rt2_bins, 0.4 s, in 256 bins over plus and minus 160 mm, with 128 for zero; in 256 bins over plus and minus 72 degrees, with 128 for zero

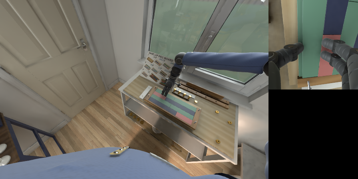R 745 -164 803, -18 9 -98, -90 40 19, 37, tips 0 -32 177, 15 27 178, -15 28 178. Base. Camera 133 12 1514, 63 15 -76, 23 -97 0

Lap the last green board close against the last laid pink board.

0 130 127 131 127 127 128 204 128 131 127 128 128 128 128 128 128 128 128 128
